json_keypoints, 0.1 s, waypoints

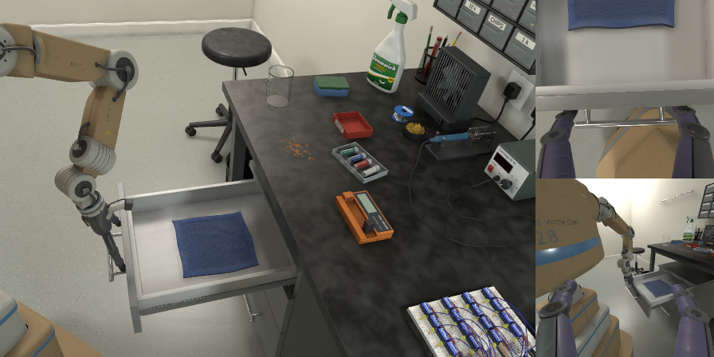R 336 -101 941, -41 90 -13, 91 40 -8, 126, tips 0 -74 146, 0 74 147. L 175 385 554, 20 21 -96, 71 -71 0, 126, tips 0 75 146, 0 -74 147. Camera 772 -151 1486, -28 69 -66, 88 46 10
{"right": {"points": [384.7, -210.0, 956.7, 269.1, -130.7, 946.8, 402.5, -72.3, 935.2], "thumb": [0.0, -74.4, 146.1], "index": [0.0, 73.6, 146.7]}, "left": {"points": [150.1, 359.8, 669.2, 226.1, 332.9, 554.2, 123.1, 436.4, 554.6], "thumb": [0.0, 74.5, 146.2], "index": [0.0, -74.1, 146.7]}}

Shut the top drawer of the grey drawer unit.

{"right": {"points": [385.3, -209.1, 956.7, 269.7, -129.8, 946.7, 403.1, -71.4, 935.2]}, "left": {"points": [222.5, 431.5, 668.0, 302.7, 408.8, 554.9, 199.7, 512.3, 555.3], "thumb": [0.0, 73.9, 146.2], "index": [0.0, -73.6, 146.9]}}
